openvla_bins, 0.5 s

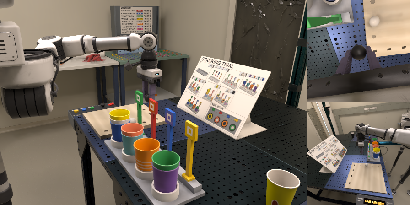R -20 -24 1030, -1 94 35, -57 -29 77, 34. Base. Camera 492, 1 -94 -35

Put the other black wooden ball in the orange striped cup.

139 104 42 128 128 128 69 128 128 128
